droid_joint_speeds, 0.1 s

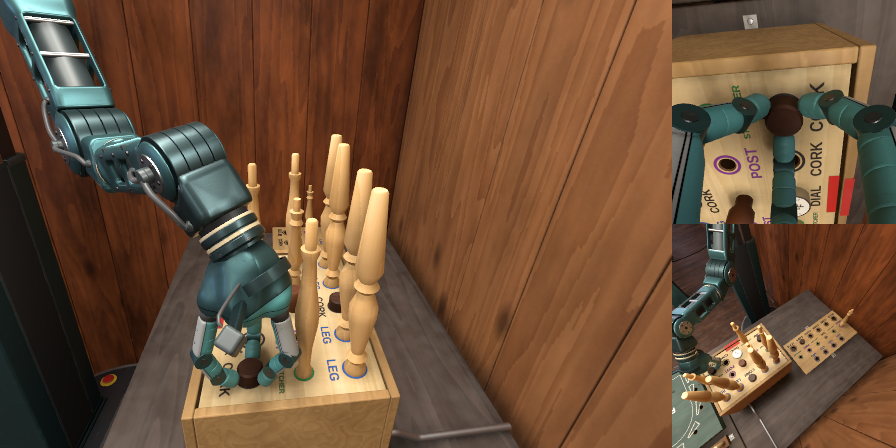R joints 50 36 69 10 -65 161, 454 -424 222, 0 -4 -100, -84 55 -2, 27, tips 0 -21 152, 18 11 153, -19 11 152. Torso joints 781. Base. Camera 486 -723 557, 16 88 -44, 99 -14 8

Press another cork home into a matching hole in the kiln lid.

[-0.04, 0.05, 0.22, -0.11, -0.29, 0.09, 0.81, 0.000, -0.014, -0.007, 0.014, 0.018, -0.003, -0.017, 0.010, -0.003, 0.000, 0.000, 0.000, 0.00]
